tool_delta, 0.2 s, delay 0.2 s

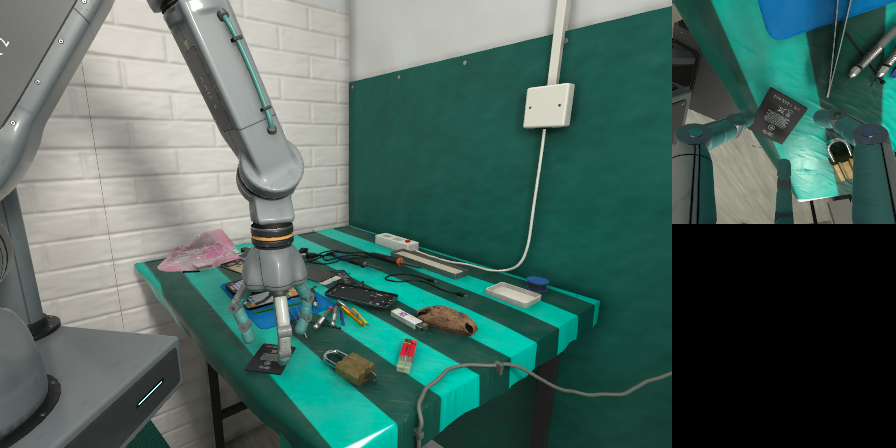R -91 289 482, 0 100 0, 98 0 -20, 76, tips 0 -46 147, 40 23 146, -40 23 146. Camera 1077, 0 22 97, 100 1 0

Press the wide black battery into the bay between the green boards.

R500499520500500500501t500500500i500500500m500500500
